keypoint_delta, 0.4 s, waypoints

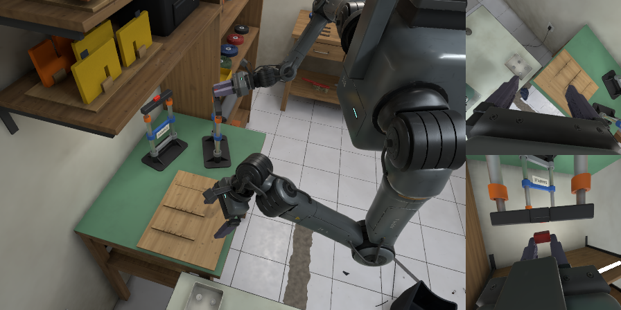R -27 723 1048, -95 29 -8, 12 10 -99, 29. L -13 716 444, -43 90 -3, -31 -11 94, 94. Base. Camera 1088, 4 73 69, 100 -5 0

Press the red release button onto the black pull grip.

R500504501503501470497495527 L500500500 B500500500
